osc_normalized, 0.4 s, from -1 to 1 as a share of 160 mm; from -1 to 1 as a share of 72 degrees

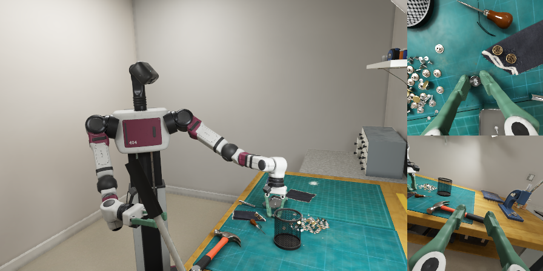R 587 24 125, 61 79 0, 79 -61 0, 39. L 481 512 16, 18 -13 -97, -61 -79 0, 21. Camera 1490 -12 600, -95 22 -21, 23 97 -4

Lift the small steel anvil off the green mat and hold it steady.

[0.000, 0.001, 0.000, 0.000, 0.000, 0.000, 0.23, -0.004, -0.006, 0.166, 0.000, 0.000, 0.000, 0.99]
